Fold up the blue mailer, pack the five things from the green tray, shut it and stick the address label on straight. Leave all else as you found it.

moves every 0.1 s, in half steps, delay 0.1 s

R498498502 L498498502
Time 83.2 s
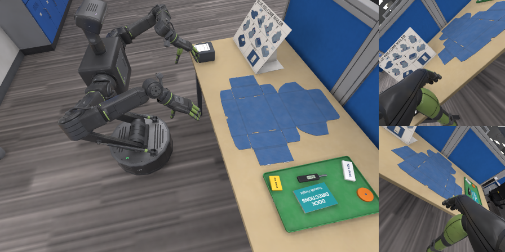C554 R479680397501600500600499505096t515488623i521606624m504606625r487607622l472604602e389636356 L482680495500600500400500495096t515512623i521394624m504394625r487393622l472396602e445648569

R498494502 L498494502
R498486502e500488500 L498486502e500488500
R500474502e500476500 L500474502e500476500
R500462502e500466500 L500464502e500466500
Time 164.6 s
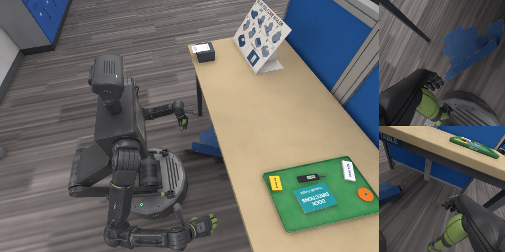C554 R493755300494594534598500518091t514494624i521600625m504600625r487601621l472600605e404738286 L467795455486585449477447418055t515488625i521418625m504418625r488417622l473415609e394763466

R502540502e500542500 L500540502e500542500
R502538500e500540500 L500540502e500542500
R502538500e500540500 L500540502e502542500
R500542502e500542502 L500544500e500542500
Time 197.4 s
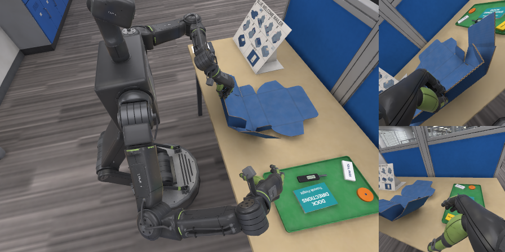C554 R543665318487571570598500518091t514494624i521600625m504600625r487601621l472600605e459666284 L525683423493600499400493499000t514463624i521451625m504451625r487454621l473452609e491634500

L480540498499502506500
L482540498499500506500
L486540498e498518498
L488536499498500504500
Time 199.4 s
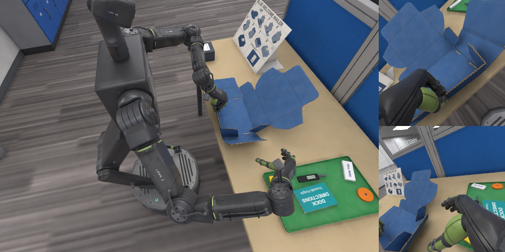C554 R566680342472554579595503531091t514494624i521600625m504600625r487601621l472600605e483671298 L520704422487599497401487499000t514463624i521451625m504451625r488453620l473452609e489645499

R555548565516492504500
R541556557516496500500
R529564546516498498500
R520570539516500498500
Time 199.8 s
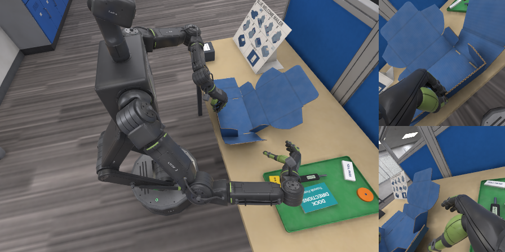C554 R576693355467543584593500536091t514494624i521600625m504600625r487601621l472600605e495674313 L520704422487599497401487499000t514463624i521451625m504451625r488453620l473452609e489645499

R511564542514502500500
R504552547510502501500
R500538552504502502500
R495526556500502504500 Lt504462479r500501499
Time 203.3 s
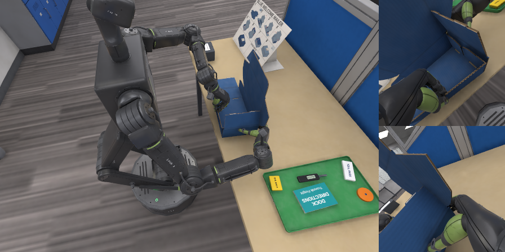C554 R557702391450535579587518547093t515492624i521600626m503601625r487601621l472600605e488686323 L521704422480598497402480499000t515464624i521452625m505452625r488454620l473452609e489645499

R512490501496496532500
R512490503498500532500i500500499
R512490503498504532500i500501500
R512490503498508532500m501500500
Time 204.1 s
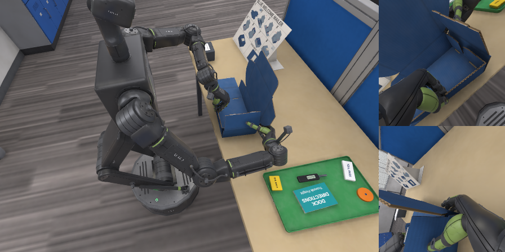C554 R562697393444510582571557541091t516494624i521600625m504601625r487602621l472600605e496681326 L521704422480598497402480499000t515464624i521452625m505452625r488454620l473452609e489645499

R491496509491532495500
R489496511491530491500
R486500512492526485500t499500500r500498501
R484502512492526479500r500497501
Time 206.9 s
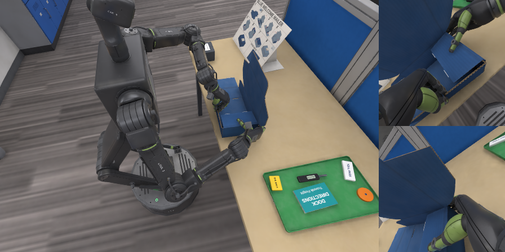C554 R557702397494532594597523498091t514493625i521600626m504601625r488601621l472600605e468693318 L521704422480598497402480499000t515464624i521452625m504452624r488454620l473452609e489645499

L494508501
R498506500 L494506501
L496504502
Ri500500499 L496502502
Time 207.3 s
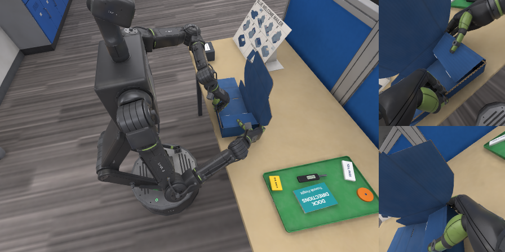C554 R557703397494532594597523499093t514492624i521600626m504601625r488601621l472600605e468693318 L521704422480598497402480499000t515464624i521451625m504451624r488454620l473452609e489645499

hold
Rt496499500
Ri500501500
Rt496500500
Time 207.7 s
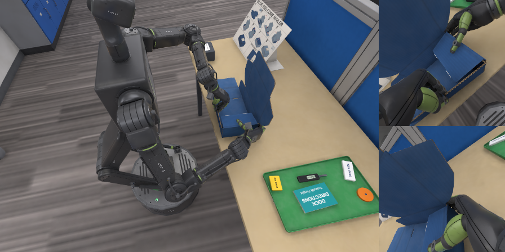C554 R557703397494532594597523499093t514491624i521600625m504601625r488601621l472600605e468693318 L521704422480598497402480499000t515464624i521451625m504451625r488454621l473452609e489645499

Rt496501500
Lt506459477i497523488m501502500
Rt496501500 Lt504472488i498515493m501501500r501502499
L496502502t501493498i499504499m500501500r500501500
Rt496502499r500499501 L496500502t500501500i500499500m500499500r500499500l500499500
L498500502t500503500i500496500m499497500r500496500l500496500
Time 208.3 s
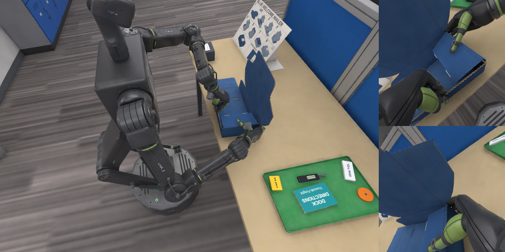C554 R557703397494532594597523499093t515492624i521601625m504601625r488601621l472600605e468693318 L521704422480598497402480499000t515465625i521451625m504451625r488453621l473452609e489644499

L500502502500500500500t500499499i500498500m500499499r500499500l500499500
L502502500500500496500t500500499i500496500m499498499r500498500l500497500e502496500
R498504500t496503501 L502500500499498492500t500505499i501485501m500490500r499487501l499491500
L502498502500498486500t500512499i501478499m500484500r500481501l499481501
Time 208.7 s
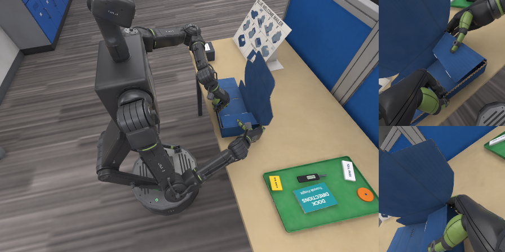C554 R556703397494533594597523499093t515492623i521600625m504601625r488601622l472600605e468693318 L521704422482598497402482499004t515469624i521451625m503449624r488451621l473449609e489644499

L502496502500498482500t500507500i500485500m500490501r500489500l499487500
Rt496503501r499500500 L500496502501496478500t500507500i500489499m500489501r500490500l500488500
L500496502501496476500t500504500i500493500m500491500r500491500l501491500
Rt495504500 L500496502499496474500t500502500i500495500m501492500l500491500
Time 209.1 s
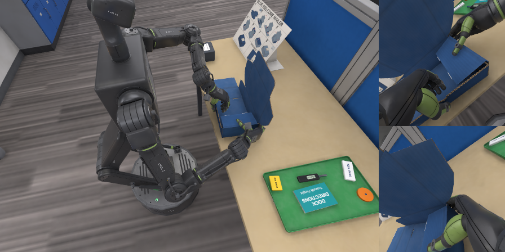C554 R556703397493532594597523499093t515492624i521600625m504601625r487601622l472600605e468693318 L522704422496600497400496497031t515478624i521431625m503433625r487433621l472432609e488646499

Rt495504500r500499499 L498496502499496472500t500503500i500495500m501494500r500493500l500492500
L498494502499496472500e497514496
L498494500502496470500t500504500i500495500m500495500r500495500l500495500
L498494500501496472500
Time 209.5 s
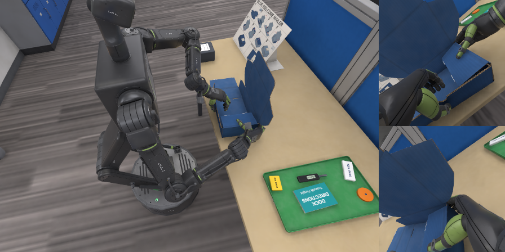C554 R556703397493532594597523499093t515493624i521601625m504601625r487601621l472600605e468693318 L523703423517598497402517494041t515481624i521425625m504425625r487425622l472422610e487650499

Rt496504501 L496494502499496472500t500505500i500495500m500495500r500495500l500496500
Rr500499501 L496494502499496472500e499514492
L496494502499496472500t500506500i500495500m500495500r500495500l500495500
L496494502499496472500
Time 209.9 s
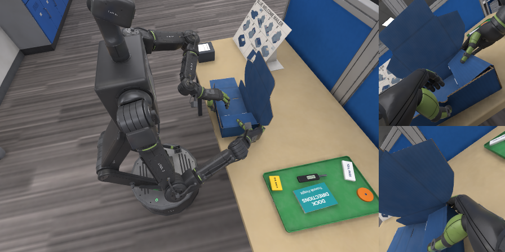C554 R556703397493532594597523499093t515493624i521601625m504601625r487601621l472600605e468693318 L524702423538592498408538491051t515486624i521420625m504420625r487419622l472418610e487654497

L496494502501496476500
L498494502500496480500
Rt495505500 L498494502500498482500
L498496502500498486500
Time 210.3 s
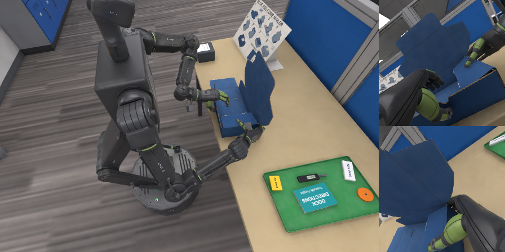C554 R556703397493532594597523499093t515493624i521601625m504601625r487601621l472600605e468693318 L524700423554584499416553489058t515490624i521417625m504417625r487417622l472414610e486657495

Rr501498500 L498496502499498492500
L498498502500500496500
hold
Lt500499501
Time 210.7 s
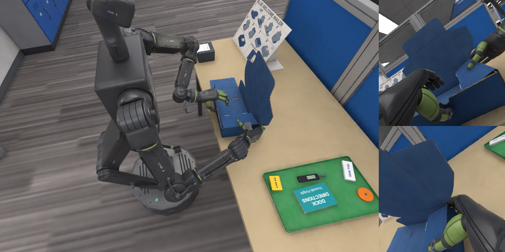C554 R556703397493532594597523499092t515493624i521601625m504601625r488601621l472600605e468693318 L524700423558581499419558488058t515490624i521417625m504417625r487417622l472414610e486658494

Rr500499501
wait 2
Rt496504501 L500498500
hold
Rr499498500 Lt500498500
Rt496505501 L500500500
hold
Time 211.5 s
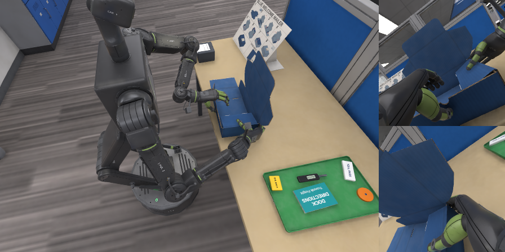C554 R556703397493532594597523499092t515493624i521601625m504601625r488601622l472600605e468693318 L524700423558581499419558489058t515490625i521417625m504417625r487417622l472414610e486658494

Lt501498499
L499498492e508498487
L501498478
L502498470t501498500
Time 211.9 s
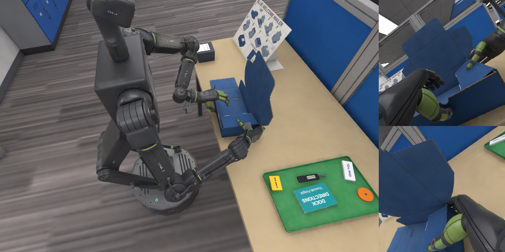C554 R556703397493533594597523499092t515493625i521601625m504601625r487601622l472600605e468693318 L524700422558581500419558489058t515490624i521417625m504417625r487417622l472414610e487658492

L502498468
L502498468
Rr500498500 L502498470
L502498470
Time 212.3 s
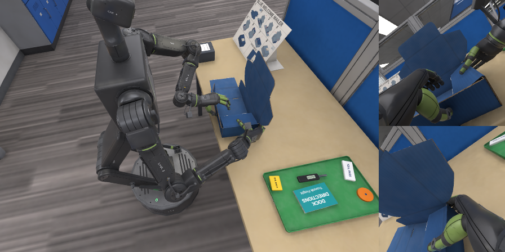C554 R556703397493532594597523499092t515493625i521601625m504601625r487601622l472600605e468693318 L525700415558581500419558489058t515490624i521417625m504417625r487417622l472414610e489661485

L502498470e497522471
L502498470e489532475
Rt497504500 L502498470t502498501e483538476
L502498468e483538474
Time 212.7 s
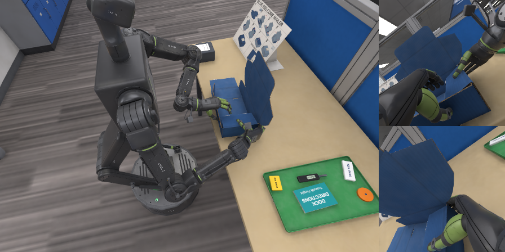C554 R556703397493532594597523499092t515494625i521601625m504601625r487601621l472600605e468693318 L526700408558581500419558488058t515490624i521417625m504417625r487417622l472414610e487667480

L502498470e483534474
L500498480e488522480
Rt496503500 Lt501497500
hold
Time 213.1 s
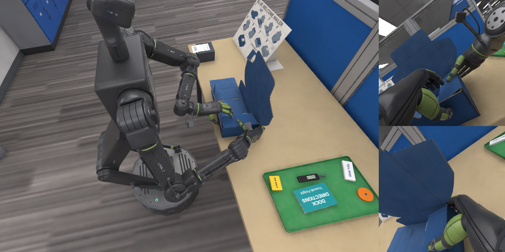C554 R556703397493532594597523499091t515494624i521601625m504601625r487601621l472600605e468693318 L526700402558581500419558489058t515490625i521417625m504417625r487417622l472414610e485672476

Rt496502500
hold
L502500500499500506500
L506500499496500518500t501498499
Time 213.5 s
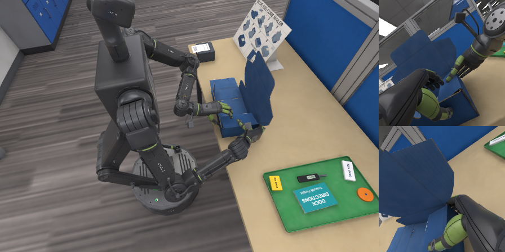C554 R556703397494532594597523499091t515494624i521601625m504601625r487601621l472600605e468693318 L526700402557582499418556489057t515490625i521417625m504417625r487417622l472414610e485672476

L508502497495500526500
Rt496502501 L508504497495502526500
L508502497493502525500
Rt496502500 L508502499491502523500
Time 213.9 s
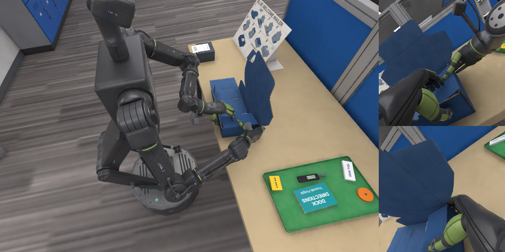C554 R557703397494532594597523499092t515494625i521601625m504601625r487601621l472600605e468693318 L528702401539592495409539487058t515490624i521417625m504417625r487417622l472414610e485671477

Rt496502500r500499501 L504502498494502515500
hold
Rt497500500 L500500500500500502500
Lt501497501
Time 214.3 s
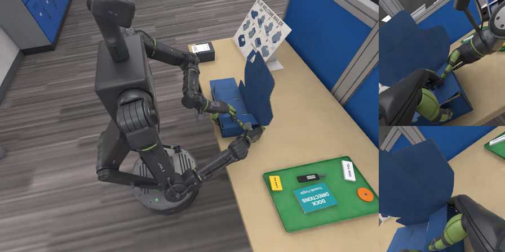C554 R557703397494533594597523499091t514494625i521601625m504601625r487601622l472600605e468693318 L528702401532594492406531487058t515490624i521417625m504417625r487417622l472414610e485671478

Rt498500500r500498500 Lt501496501
hold
R502496500495490505500
R506486499492476513500i500499501
R509482495494470515500t499501500
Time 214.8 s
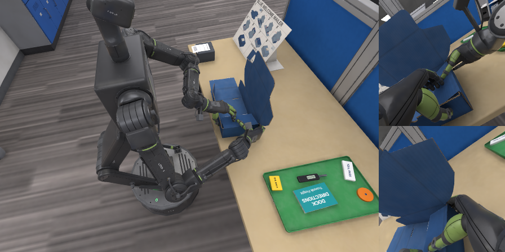C554 R557702397488534593596526503092t513494625i521601625m504601625r487602622l472600605e473690317 L528702401532594492406531487058t515490625i521416625m504417625r487417622l472414610e485671478

R509482491498470518500t502499500 Li500501500
R507486489502470518500r501496501
R505490489506470515500t502499500r501495501 Li500502500
R505496489507470509500
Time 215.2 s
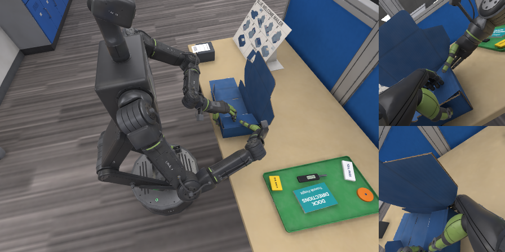C554 R558699395462530588589538525092t514493625i521600626m504601625r487603621l472600605e485685318 L528702401532594492406531487058t515490625i521416625m504417625r487417622l472414610e485671478

R505498489506468499500i500501499r501494501
R501500490507468491500m499499500 Lt501497499
R499502492506474487500m499498500r501494501
R495504495503484478500 Li499503500
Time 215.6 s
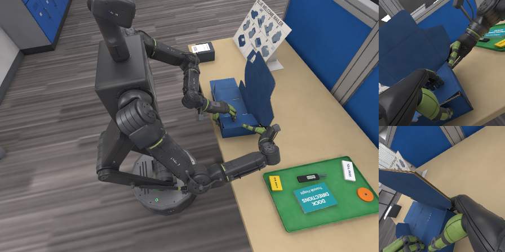C554 R559700392444527578581534547092t515493625i521600625m504602625r488601622l472600605e493681323 L528702401532594492406531487058t516490624i521416625m504417625r487417622l472414610e485671478

R490506499502496470500 Lt500497500i499503501
R488508501502502466500 Lt500496500
R486510502502504464500i500499501r500498500
R490508503503504474500i500498501m501497501
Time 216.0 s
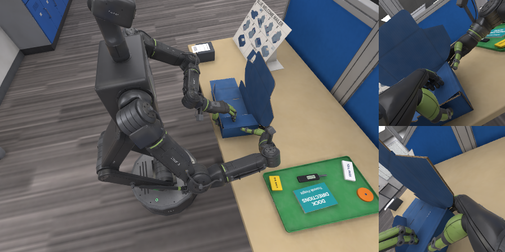C554 R558702391448538577585515550093t515493625i521602625m503601625r488598622l472600605e488685322 L528702401533594492406531487058t515490624i521416626m504417625r487417622l472414610e485671478

R494504501i500496501r499500500
Ri500495501r499502500
Rr500503500 Li500503499
Ri500495502m500498500r500503499 Lt500496500
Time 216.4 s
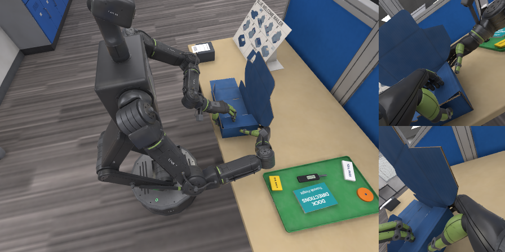C554 R557703391452541578587507549093t515493625i521603625m504600626r487598622l472600605e487686321 L528702401533594492406531487058t515490624i521417626m504417625r487417622l472414610e485671478

R494500501500508498500i500495502 L500500500498500502500i500502499e504494500
R490502501500518496500i500494502 L500502498496500503500
R490500501500518498500i500494501 L502508496489502507500
R492500499500512500500 L502514498482502512500
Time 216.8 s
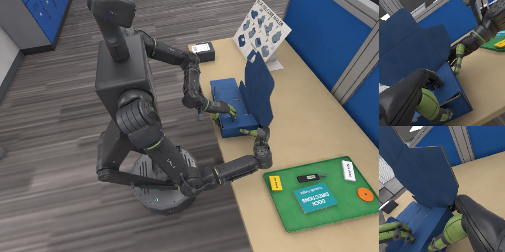C554 R557703391459541582590505542091t515493625i521601626m504599626r487601621l472600605e482688320 L528702400531595490405530487058t515490624i520417625m504417625r487417622l472414610e485671479

R496500502i500496500m500501500 L502514500485502510500
Rt502500500 Lt501496501
Li501502501
Lt501495501
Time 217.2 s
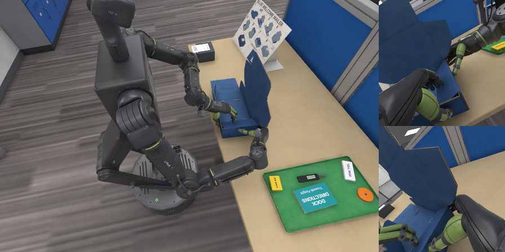C554 R557703391462541583592505540091t514493624i521599625m504600626r487601621l472600605e481688319 L529704400526595482404524485058t514490624i521417625m504417625r487417622l472414610e483672482

hold
Rt502501500i499497501 Lt501495500i500501500
L500506498498500504500
Rt503501500i499497501 L502512496489502509500t501497500i500502500m500501500r500506500l500506500
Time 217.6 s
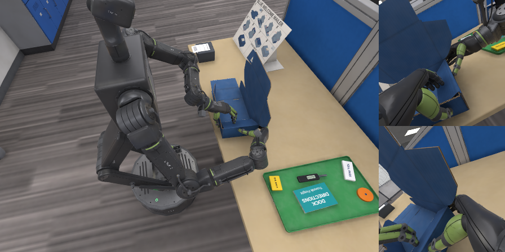C554 R556703391462541583592505540091t514493624i521600625m504600626r487601621l472600605e481688319 L529704400526595481404523485057t515490625i521417626m504417625r487417622l472414610e483672482

L503518494480504512500t501493499i500504500m500502500
L503520492476506513500t501492499i500505500
Ri500497500 L503518490476504511500m500502500r500502500l500502499
Ri500498500 L501512492485502506500t501495500i500503500
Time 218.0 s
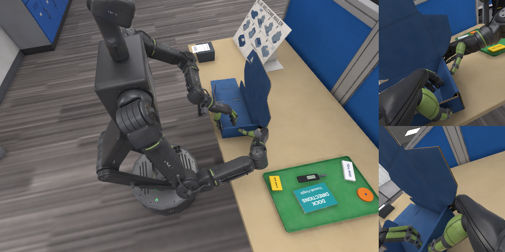C554 R556703391462541583592505540092t514493624i521600626m504600626r487601621l472600605e481688319 L529707398517593468402513486055t514489624i521419625m504419625r487422622l472420610e479674486

Lt501497500i500501500r500501500l500501500
Lt501498500
Lt501499500i501500500m500499500
Rt503501501 Li501499500
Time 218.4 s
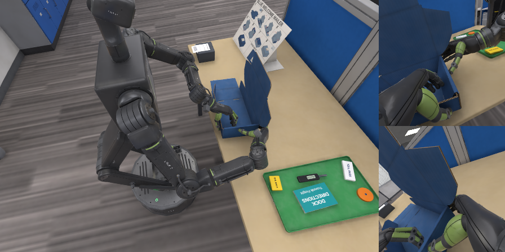C554 R556703391462541583592505540092t514493624i521600625m504600626r487601621l472600605e481688319 L530708397516592464402511485054t514489624i520421625m504419625r487423622l472422609e479674486

L498500498t501499500
Lt501499500
Rt504501500
Ri499498501 L496498498502502498500t501499500
L494490501515500494500e518488486
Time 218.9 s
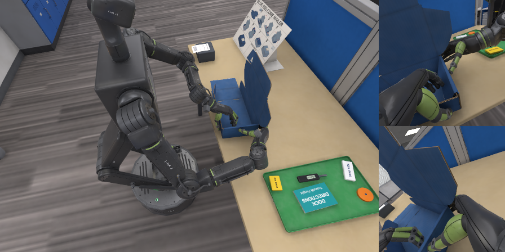C554 R557703391462541583592505540091t515493624i521600625m504600626r487601621l472600605e481688319 L530708397516592464402511485055t514490624i520421625m504419625r487423622l472422609e479674486

R498498504 L489480507528498487500
L489474507532496482500
R502498498500498502500t502502501 L488474503528496481500
R520496482497486508500 L492482501516498488500t500498500i500501500m500501500r500502500l500501500
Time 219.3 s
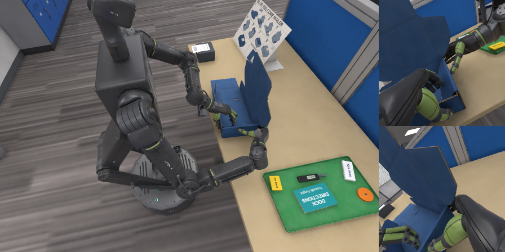C554 R557703391461541583592506540092t516492624i520600626m504600626r487601621l472600605e481688319 L528705399526595483404524486056t515490624i521419625m504419625r487423622l472422609e484672480

R535494460497482512500
R528492433497502510500t498500500i501501500 L498500502502500500500
R512494419499524506500t497506500i501495500m500494500r500492500l501494503
R497494421498530500500t497511500i501490500m500489500r500487500l501490504 L496498500
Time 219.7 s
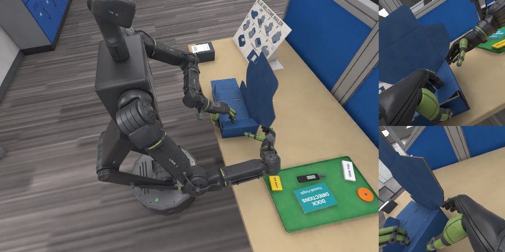C554 R562702380456539581590513542090t517494625i521599626m504600626r487600621l472600605e486683316 L528703400529595487405527487056t515490624i521419625m504419625r487425622l472423609e484671479

R489492438497522492500i500491499m500489499r500487500l501490504e451500452
R484492464495508477500t500508499i500492499m500490499r500494500l500492502
R484492482494498467500t500501499i500497499m500495500r500496500 Li501498500m500497500r500491500l500492500
R483492488492494463500t500502500i500496500m500497501 Li501502500m500501500r500501500l500501500
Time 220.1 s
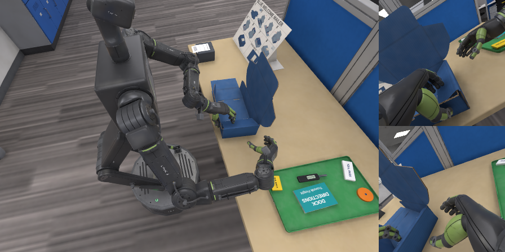C554 R561701369471545584595503531065t515506625i521587625m504586625r488587621l473588609e476684308 L528703399529595488405528487055t515489624i520419625m504419625r487425622l472422609e484671479

R481492488492494463500t500503500m500499500 Lm500501500r500502500
R479492487492494465500t500512500i500493500m500497500
R479490487492494465500t500504500i500497500m500498500
R479492487492494463500t500499500i500501500m499500500
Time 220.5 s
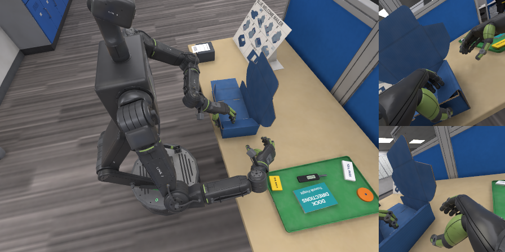C554 R557700365482557580591479535054t515513625i521581625m504584625r488585621l473587609e470686306 L528703400529595488405528487055t515489624i521419625m504420625r487425622l472423609e484671479

R481492490494494463500m500501500
R483492494494494465500
R484490498492492465500
R486490502490490467500
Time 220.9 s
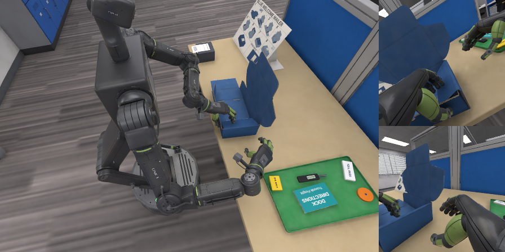C554 R554699363496565576581457541059t515510625i521584625m504584625r488585621l473587609e464688307 L528703400529595488405528487055t515489624i521419625m504420625r487425622l472423609e484671479

R485490506490486469500
R489488511489480475500
R492486517486474480500
R495486522484472482500
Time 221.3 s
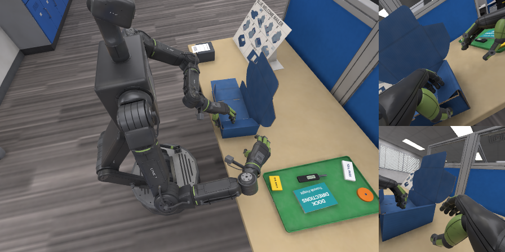C554 R552698364502571570564445554059t515510625i521584625m504584625r488585621l473587609e466688307 L528703400529595488405528487055t515489624i521419625m504420625r487425622l472423609e484671479

R497486526482470482500
R496484530482470482500
R496482532484472482500
R496484532484472482500
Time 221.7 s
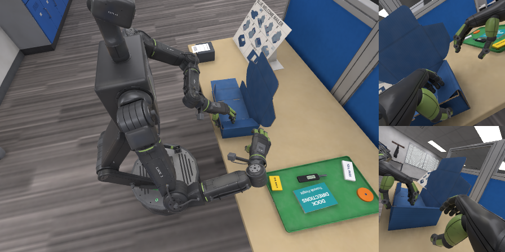C554 R552695370498580560542446573059t515510625i521584625m504584625r488585621l473587609e475684308 L528703400529595488405528487055t515489624i521419625m504420625r487425622l472423609e484671479

R496484532484472482500
R496484532484472482500
R496484534484472482500
R496486536482472482500
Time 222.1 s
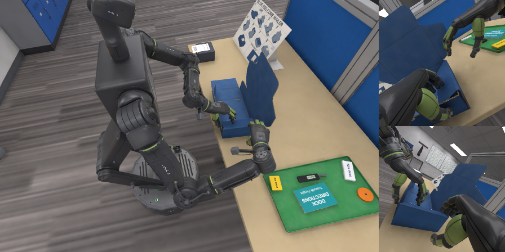C554 R551693376497587549517452586059t515510625i521584625m504584625r488585621l473587609e484681310 L528703400529595488405528487055t515489624i521419625m504420625r487425622l472423609e484671479

R495490538482472484500
R495498542475478491500
R496504546466486494500
R498506550464490496500
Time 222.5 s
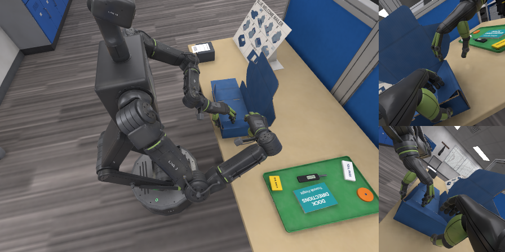C554 R551692384498595532497468595059t515510625i521584625m504584625r488585621l473587609e494677316 L528703400529595488405528487055t515489624i521419625m504420625r487425622l472423609e484671479

R498506548468490496500
R497504528480494498500
R497500510
hold
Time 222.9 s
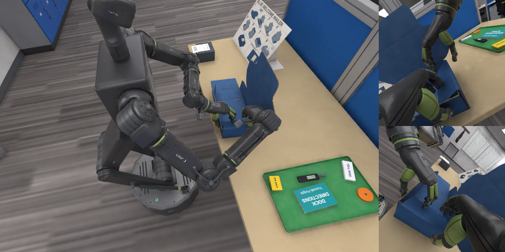C554 R551694391498599513491487599059t515510625i521584625m504584625r488585621l473587609e500674321 L528703400529595487405527487055t515489624i521419625m504420625r487425622l472423609e484671479

hold
hold
R497516510t500503500i500499500m500499500r500496500l500497500
R494536517t501512499i500494500m500497500
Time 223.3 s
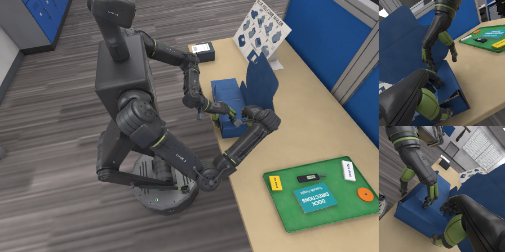C554 R551694391499599514491486599059t515510625i521584625m504584625r488585621l473587609e500675321 L528703400529595488405528487054t515489624i521419625m504420625r487425622l472423609e484671479

R494544519498500500500t500505500i500497500m500498500
R494540519t501514498i500491499m500495499
R494524513t499495500i500501500m500499500
hold
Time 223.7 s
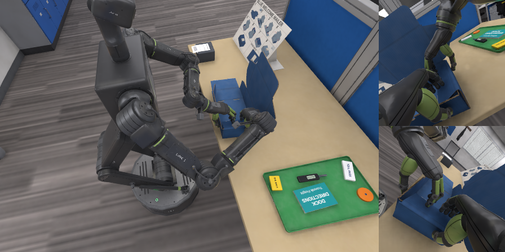C554 R550704395498599513491487599045t515518624i521577625m504580625r488581621l473584609e498678323 L528703400529595488405528487054t515489624i521420625m504420625r487425622l472423609e484671479

Rt500493501
Rt500497500
hold
R498498500t500501500
Ri500499500r500499500l500498500
